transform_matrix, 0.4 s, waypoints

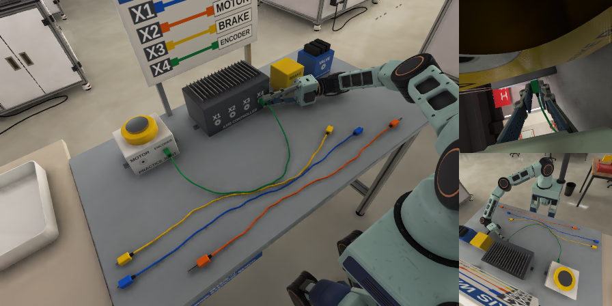R 636 -102 51, 34 94 -3, -1 -3 -100, 17. Base. Camera 59 392 651, 58 -30 -76, -56 -83 -9
matrix: 0.939 -0.006 0.343 0.636 -0.343 -0.029 0.939 -0.102 0.004 -1.000 -0.030 0.051; gripper: 0.017
base: 0.000 0.000 0.000

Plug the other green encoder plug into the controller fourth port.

matrix: 0.940 -0.003 0.342 0.637 -0.342 -0.032 0.939 -0.103 0.008 -0.999 -0.031 0.051; gripper: 0.036
